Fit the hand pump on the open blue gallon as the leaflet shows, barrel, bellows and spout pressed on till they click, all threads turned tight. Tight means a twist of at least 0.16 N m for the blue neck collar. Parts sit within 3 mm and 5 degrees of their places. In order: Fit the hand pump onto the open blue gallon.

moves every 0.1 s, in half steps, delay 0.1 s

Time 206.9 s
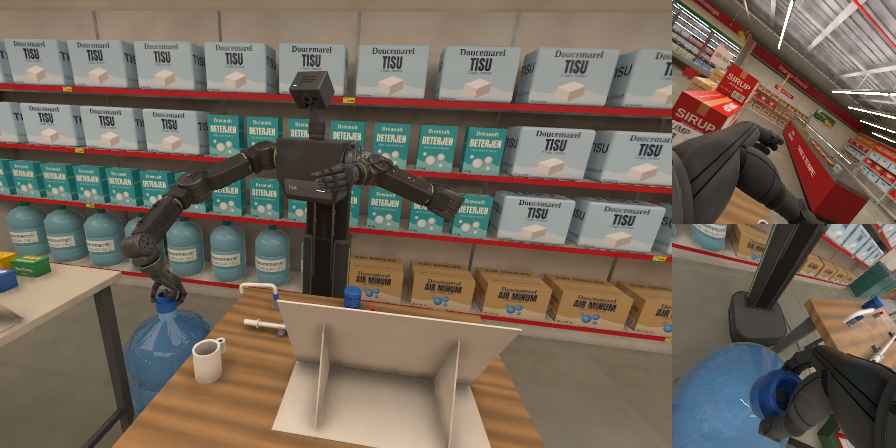C518 R371640468476597491590526535056t513505605i520574605m505574605r492534555l482533549e374561526 L488532445403517480482513598081t513510603i518411604m503411605r489410602l476412586e591558500

R500500500500588502500t502523497i499486499m500487498r500500498l501500498
R500500500500614502500t502522497r500500498
R500500498500632502500r500500498l500500498
R498500498498640500500r500500498l500500498e459484559
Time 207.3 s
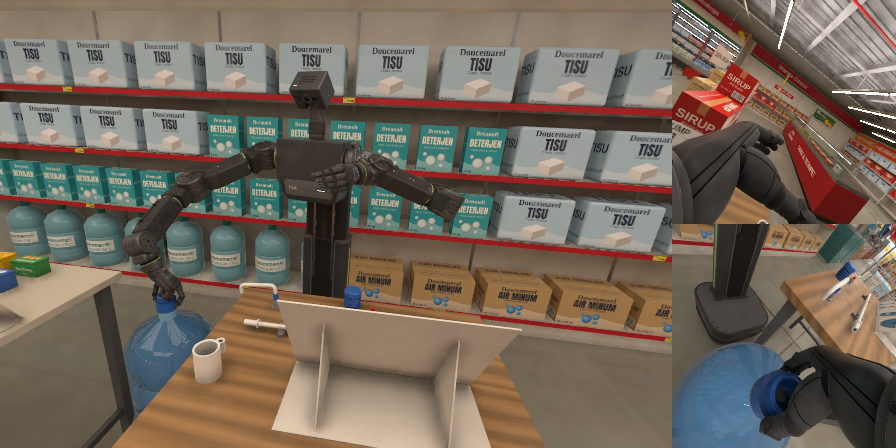C518 R371640468474596501596526496054t512506605i521573605m505574605r492534552l483533547e371561531 L489532445403517480482513598081t513510603i518411604m503411605r489410602l476412586e591558501

R496500499498644500500
R496500501498646500500r500500498l500500498
R496500501498646500500
R496500501498646500500
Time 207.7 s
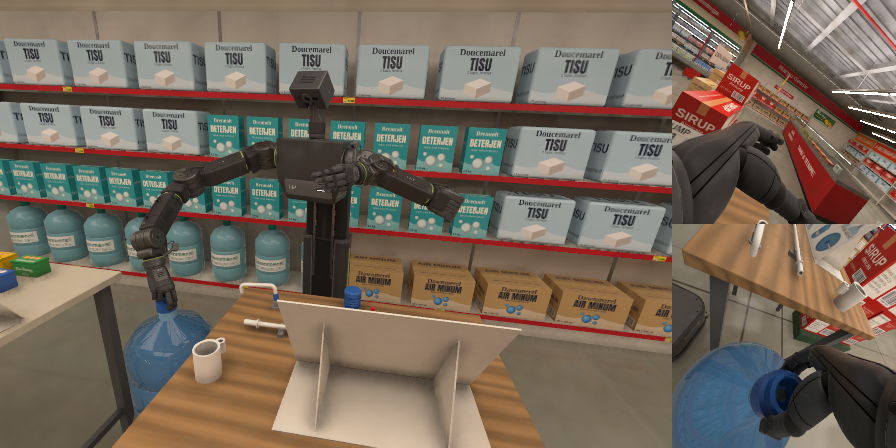C518 R371641468482596520565527429054t513506605i521573605m505574605r492534550l482533545e364558540 L489532445403517480482513598081t513510603i518411604m503411605r489410602l476412586e591558501

R497500504498646500500i498485499r500501498l500501499e486476510
R497500504498646500500
R497500506500646502500
R497500506500646502500
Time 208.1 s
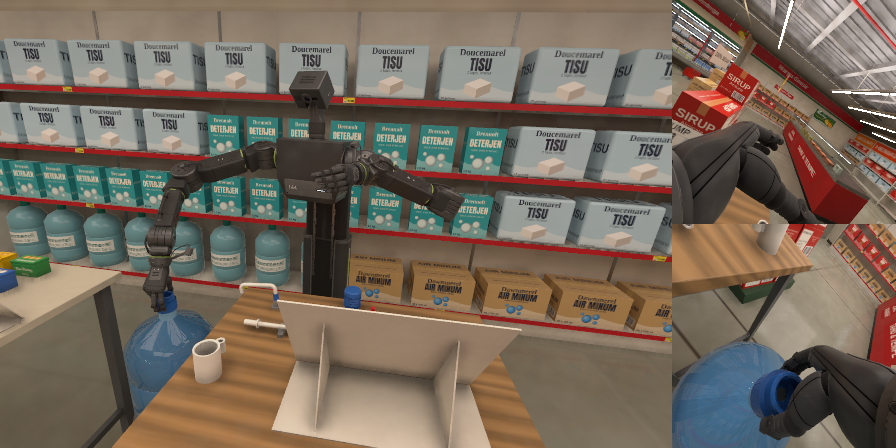C518 R371641468502596526494526404054t513507605i521573605m505574605r492534548l482534543e362555543 L488532445403517480482513598081t513510603i518411604m503411605r489410602l476412586e591558501

R497500506500646502500
R497500506500648502500t503521497r499501499l500501500e523516467
R499500508502646502500
R499500508502640502500e531512452
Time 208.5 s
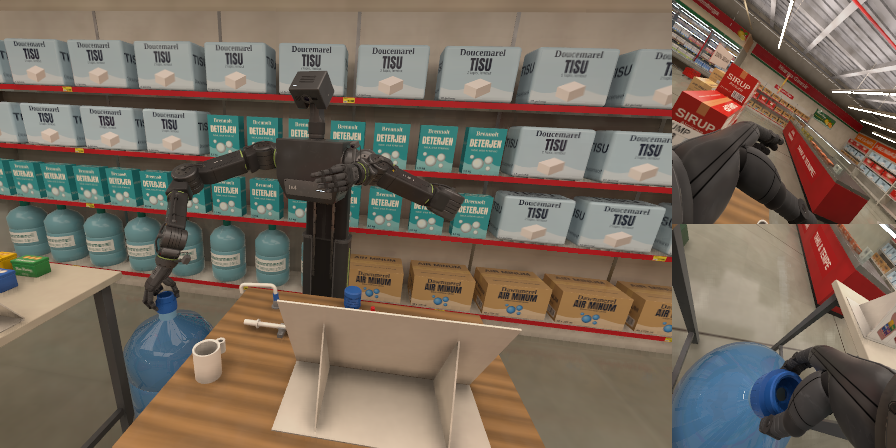C518 R371641467522596514420526446054t514507605i521573605m505574605r492535547l482534543e364557540 L488532445404517480482513598081t513510603i518411604m503411605r489410602l476412586e591558501

R501500506502630500500e532502446
R501498506502604500500t500522497r500501500e528492449
R503498505502576500500e522486457
R503498505502544500500
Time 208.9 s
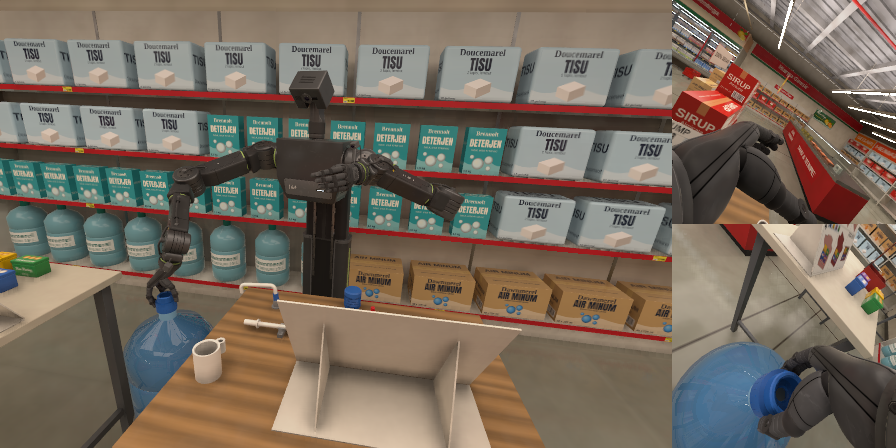C518 R371641468526597497404526508054t515506605i520573605m505573605r491536547l482535543e368557533 L488532445403517480482513598081t513510603i518411604m503411605r489410602l476412586e591558501

hold
hold
hold
hold
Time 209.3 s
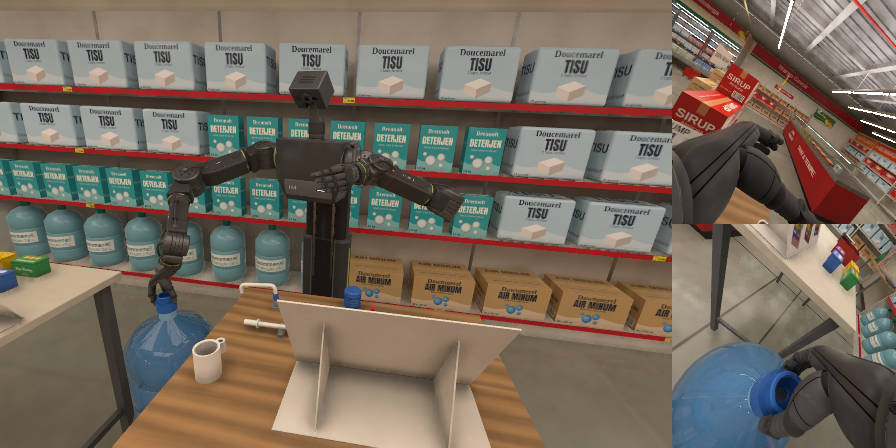C518 R371641468525597494406525522054t514506605i521573605m505573605r491536547l482535543e369556531 L488532445403517480482513598081t513510603i518411604m503411605r489410602l476412586e591558501

R502498502500502498500t499517499i499489500m500491499
R502498502500504498500t500506500i500496500m500497500e503494492
R502496502500506500500t500499500i500501500m500501500e503488490
R502494502500502500500t501499500i500501500m500501500e501484492
R502494502500490500500t501498500i500502500m500502500e499488496
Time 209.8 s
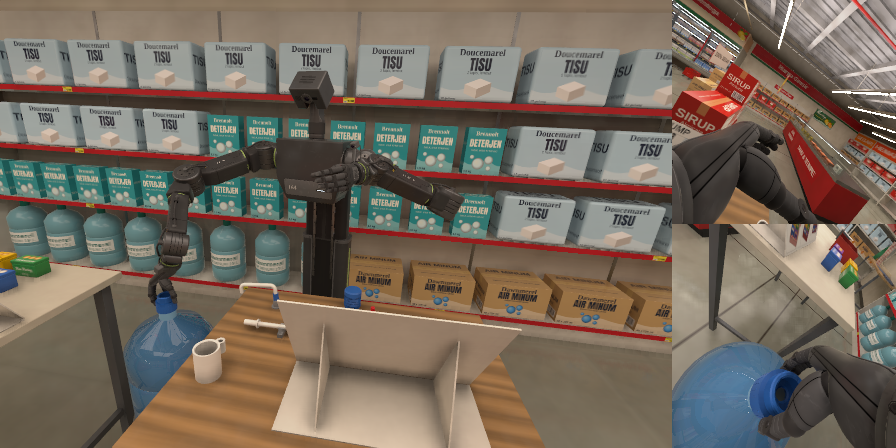C518 R371641468525597494406526524057t514505605i521575605m505575605r491536547l482535543e369555530 L488532445403517480482513598081t513510603i518411604m503411605r489410602l476412586e591558501

R502496502500470498500t500498500i499502500m500502500e493488503
R500496502500438500500t500494500i499505500m500505500r500499501l500500501
R500496500500408500500t499494500i499506500m500506500r500500503l500499503
R500496498500384500500i500504500m500503500r500498505l500499502
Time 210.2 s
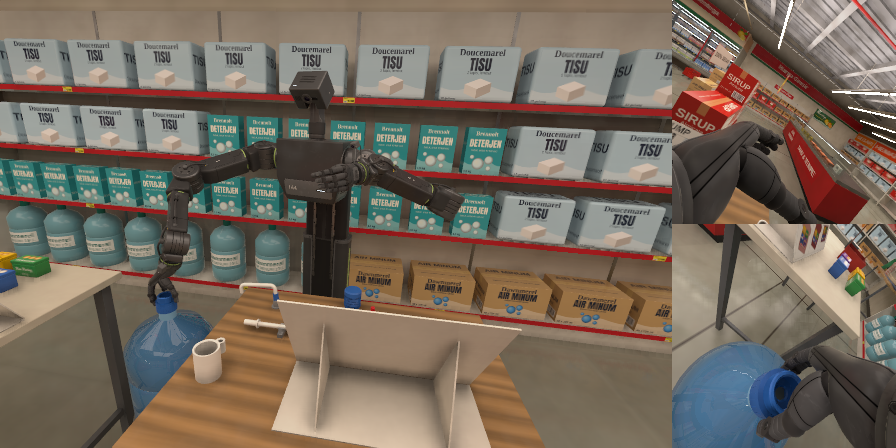C518 R371640468526597499403526504065t514501605i520579605m505579605r491536548l482535544e367553532 L488532445403517480482513598081t513510603i518411604m503411605r489410602l476412586e591558501

R502498500500368500500t499498500i500501500r500499503l501499504
R502498500500360500500i500499500r500498503l501499503
R502498500498358500500t499500500r500499503l501499503
R502498500498356500500e485484520
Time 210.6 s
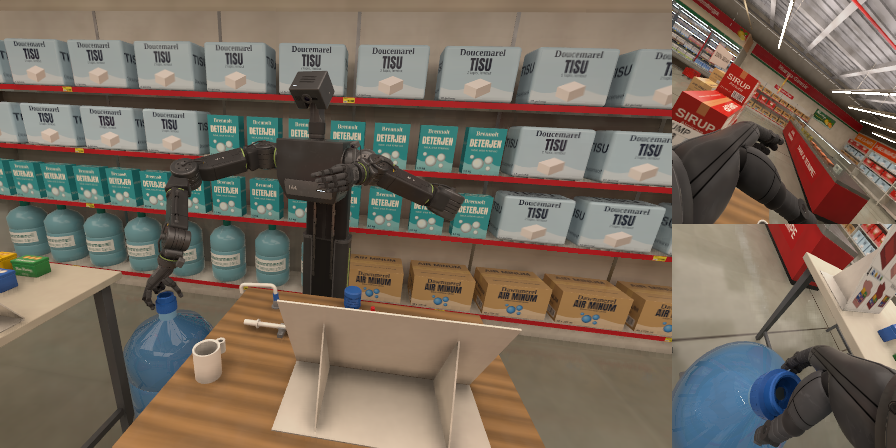C518 R371640468520596517425526440071t513498605i520581605m505581605r491534552l482533548e363551538 L488532445403517480482513598081t513510603i518411604m503411605r489410602l476412586e591558501

R504498501498356498500l500500502
R504496501498356500500r500500502
R502498500498356500500
R500498500496356499500
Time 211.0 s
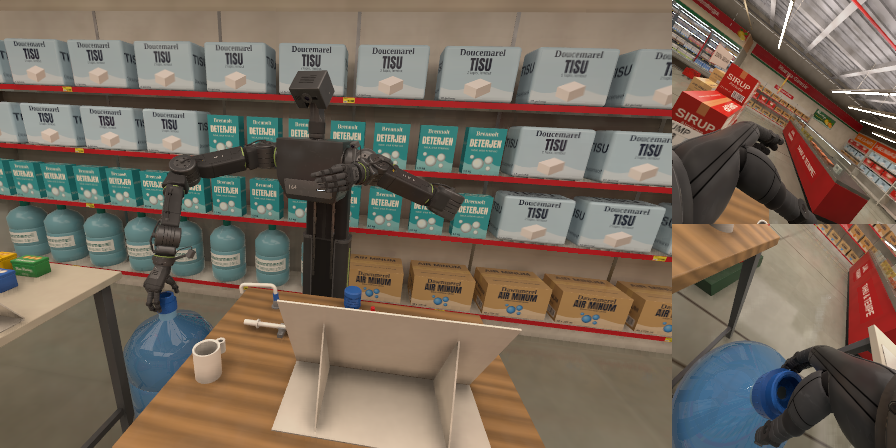C518 R371640468505596527482527406071t513498605i520581605m505581605r491533555l482533550e362549539 L488532445403517480482513598081t513510603i518411604m503411605r489410602l476412586e591558501

R502498500496356497500
R504496501496354497500
R504498503498354498500
R506498503498354498500e537530453
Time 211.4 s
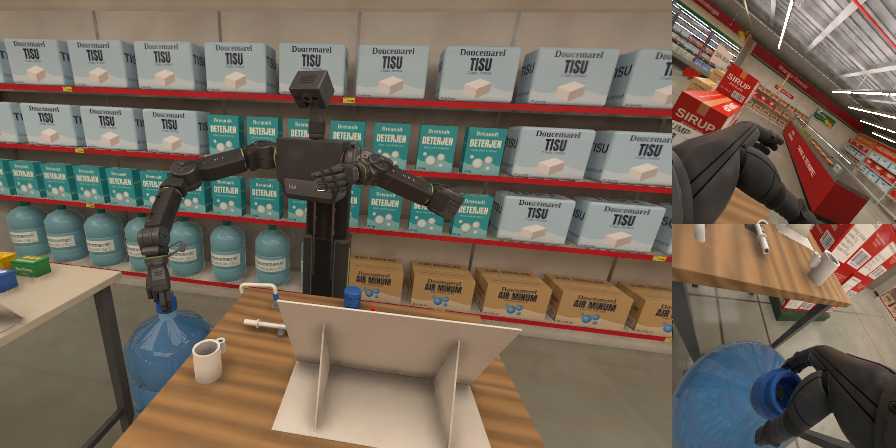C518 R370640468482596520563527427071t513498605i520581605m505581605r491533556l482533550e364555538 L488532445404517480482513598081t513510603i518411604m503411605r489410602l476412586e591558501

R505498505498356498500
R503498505498362498500e545512438
R501498504500370498500
R501496504500396500500
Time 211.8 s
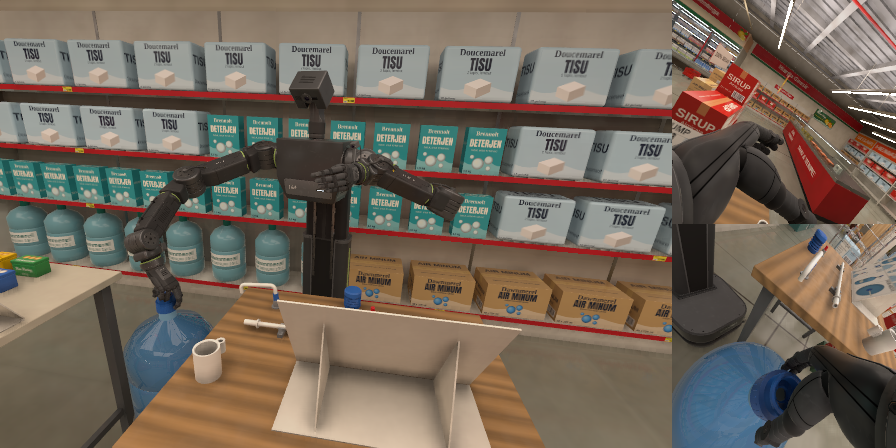C518 R371640468474597504595526484071t513498605i520581605m505581605r491533556l482533550e369558532 L488532445404517480482513598081t513510603i518411604m503411605r489410602l476412586e591558501

R501496504500426500500
R499496504500456502500
hold
hold
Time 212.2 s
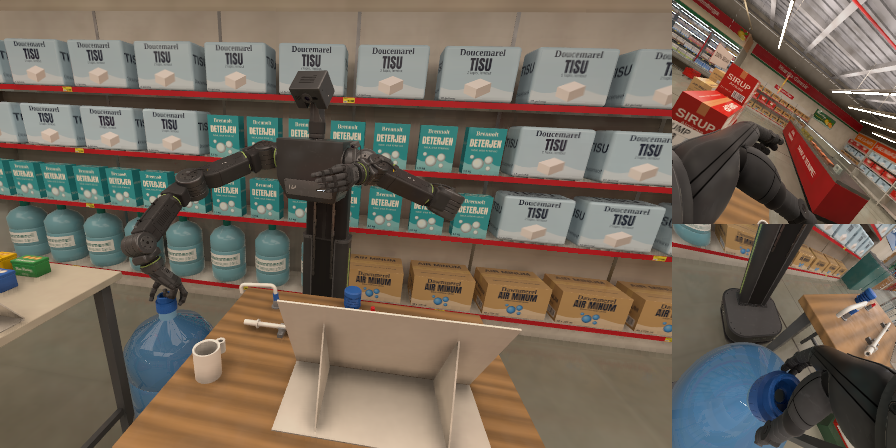C518 R371640468476597491591526532071t513498605i520581605m505581605r491533556l482533550e374558526 L488532445403517480482513598081t513510603i518411604m503411605r489410602l476412586e591558501

hold
R502500502
hold
hold
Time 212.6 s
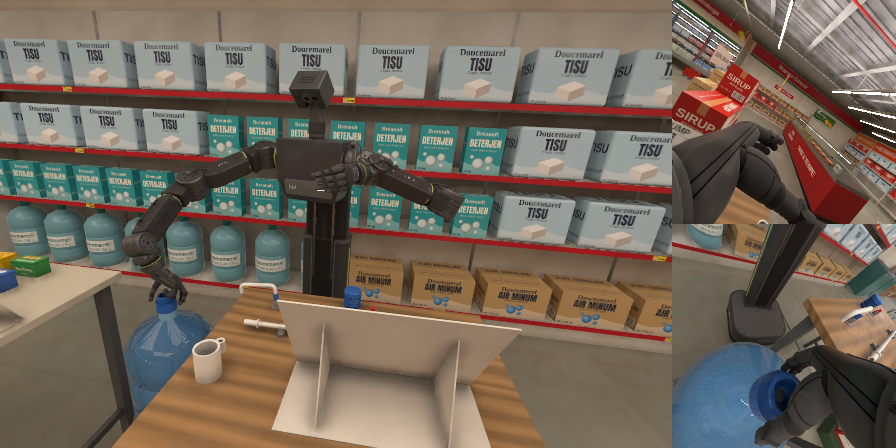C518 R371640468476597491591526534071t513498605i520581605m505581605r491533556l482533550e374558526 L488532445403517480482513598081t513510603i518411604m503411605r489410602l476412586e591558501

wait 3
R502502502500498500500t500504500i500495500m500495500
R502504502500496500500
Rt500504500i500495500m500495500
R499504504500496500500t500504500i500495500m500495500
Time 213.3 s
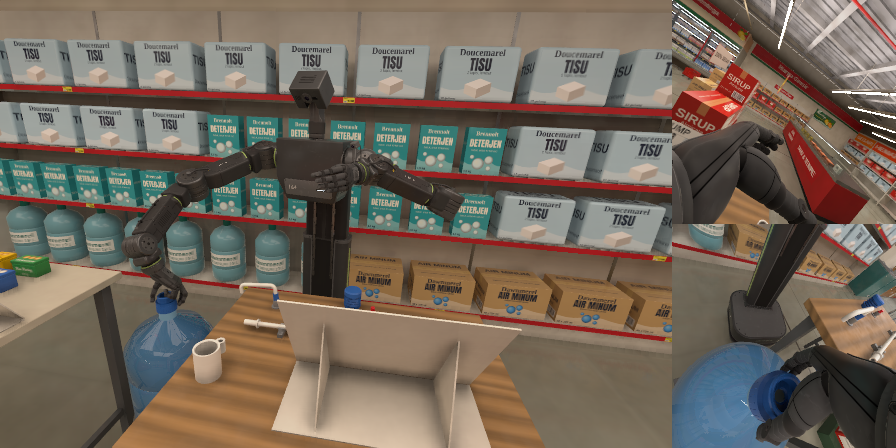C518 R371641468476597490590526535063t513501605i520576605m505577605r491533556l482533550e374559525 L488532445403517480482513598081t513510603i518411604m503411605r489410602l476412586e591558501

Rt500504500i500495500m500495500
Rt500504500i500495500m500495500
Ri500498500m500498500
R500498502500502500500t500512500i499494500m500494499r500501498l500500498
R500498502500512500500t501521499i499490500m500490499r500500497
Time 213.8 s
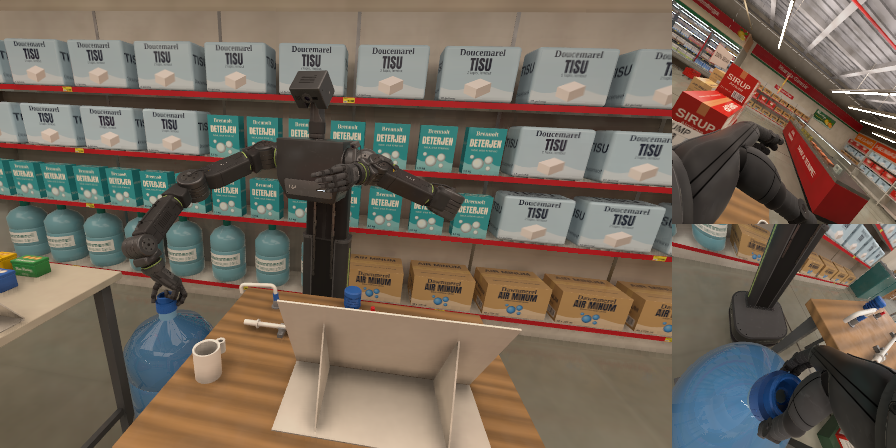C518 R371641468476597490590526536057t513503605i520573605m505573605r491533556l482533550e375559525 L489532445403517480482513598081t513510603i518411604m503411605r489410602l476412586e591558501

R500500500500526500500t501523498i499489500m500489498l501500498
R502500500500556500500t502524497i499487499m500488498r500500498l501501498
R502500500500588500500r500500498e471492530
R500500498500616500500r500500498l500500498
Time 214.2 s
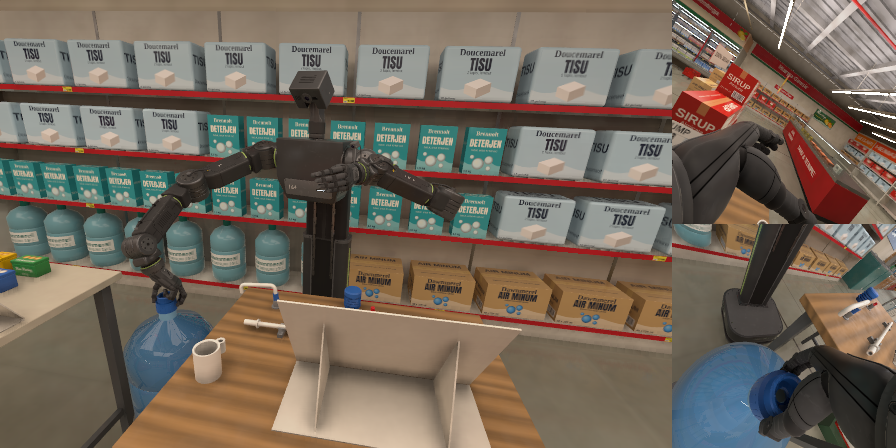C518 R371641468475597494594526524055t513505605i520572605m505573605r492533553l482533548e374559526 L488532445403517480482513598081t513510603i518411604m503411605r489410602l476412586e591558501

R498500500500632500500i499488499r500500498l500500498
R498498500500640500500e456476550
R498500500498644502500r500500498l500500498
R498500502498646502500
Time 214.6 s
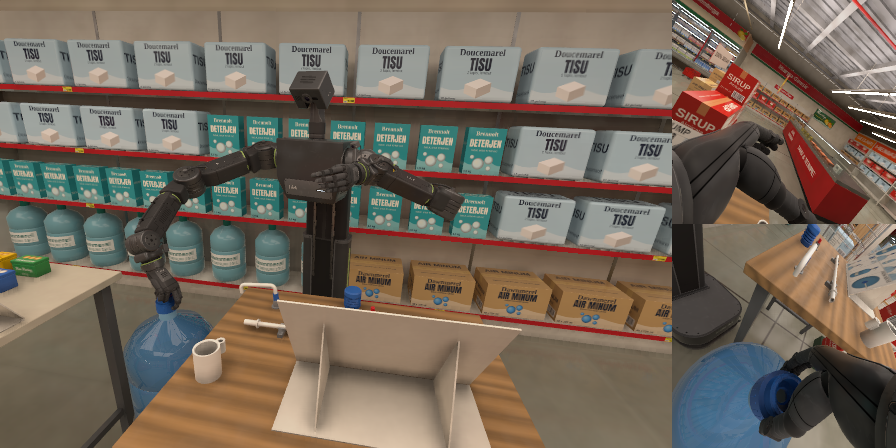C518 R371641468477596514584527452054t512506605i520572605m505573605r492534550l482534545e366555535 L489532445403517480482513598081t513510603i518411604m503411605r489410602l476412586e591558501

R498500502498646500500
R497500504498642498500m499487498r500501498l500501499e488450502
R497500504498638498500e492468501
R497500506498636500500
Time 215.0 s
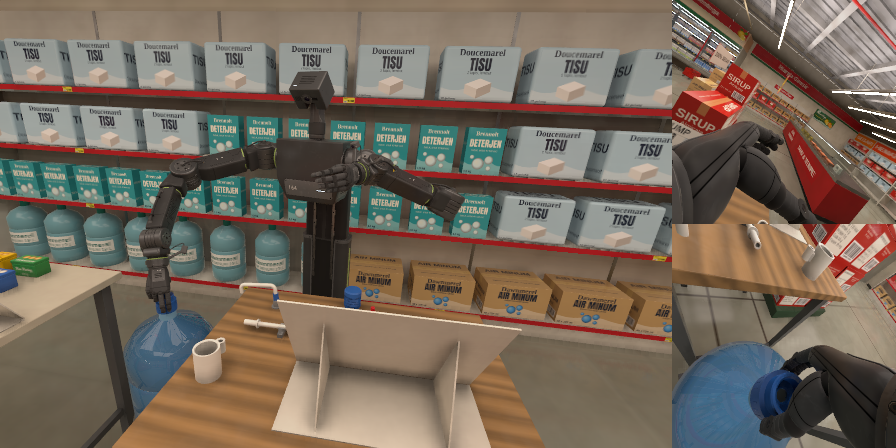C518 R371641467491596525532527409054t512506605i520573605m505574605r492534549l482534544e363550538 L489532445403517480482513598081t513510603i518411604m503411605r489410602l476412586e591558501

R497500506500640500500
R497500506500644502500t503521498i499486499m500486498r500501499l500501499
R499500508500646502500e515516480
R499500508500646502500e520518471
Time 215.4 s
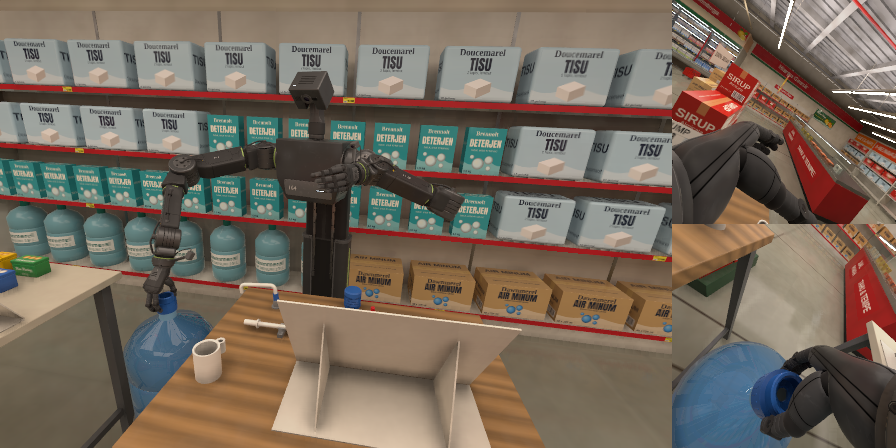C518 R371641467512596524460527412054t512507605i521573605m505574605r492535547l482535543e362549538 L488532445404517480482513598081t513510603i518411604m503411605r489410602l476412586e591558500

R501500508500646502500e525520465
R501500508502642502500e530516460
R503500508502634500500e533516456
R503500507502610500500e530514462
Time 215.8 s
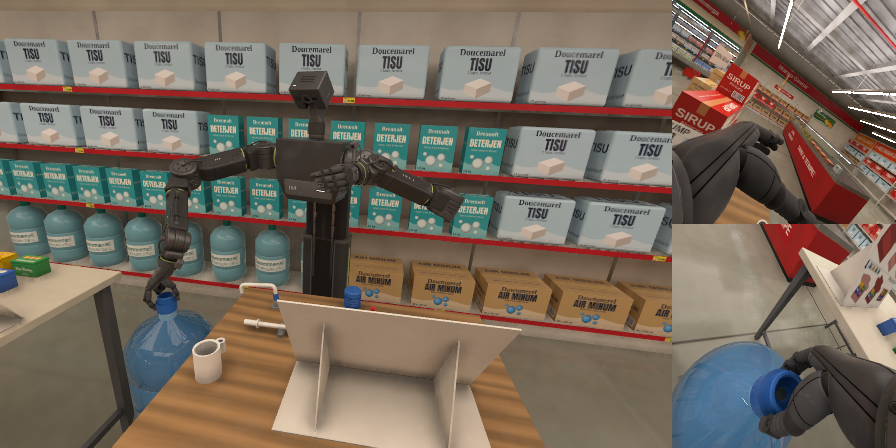C518 R371641468525597508409526468054t514507605i521573605m505574605r492535547l481535543e365551534 L488532445403517480482513598081t513510603i518411604m503411605r489410602l476412586e591558500

R505500507502582500500
R505500505502550500500
hold
Rt499521497i498485499m501486498r500501500
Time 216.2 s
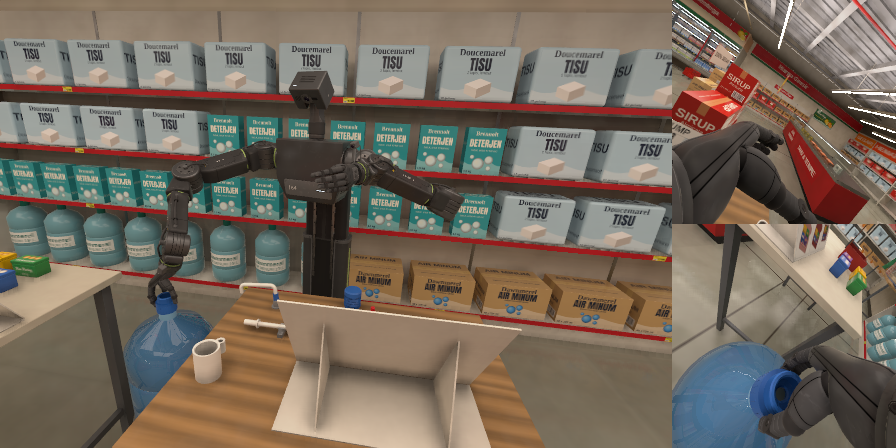C518 R371642468525597495405526518054t514507605i521573605m505574605r492535547l481535543e369553529 L488532445403517480482513598081t513510603i518411604m503411605r489410602l476412586e591558500

hold
hold
R504500503500502498500t499518498i498487499m500488498
R504498503500504498500t500507500i499495500m500495500
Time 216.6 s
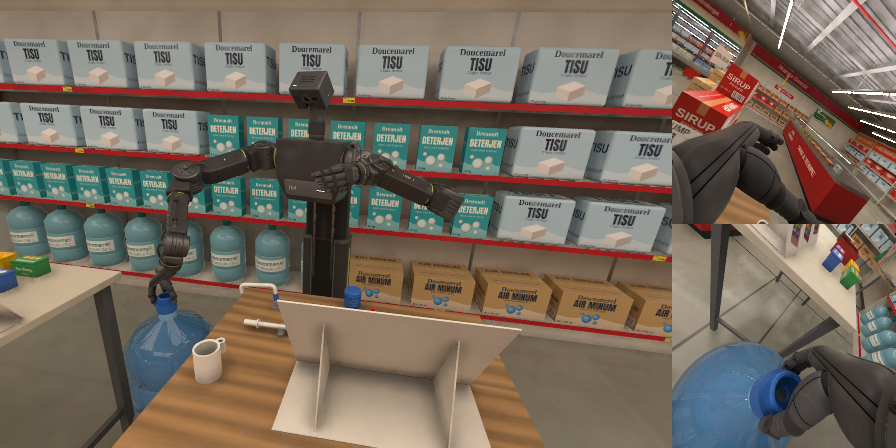C518 R371642468525597494406525522054t514507605i521573605m506574605r492536547l481535543e369553529 L488532445403517480482513598081t513510603i518411604m503411605r489410602l476412586e591558501

Rt501500500i500501500m499500500
R506496503t500499500m500501500
R504496503500490500500t500499500i500502500m500502500
R504496503500472500500t500498500i500502500m500502500
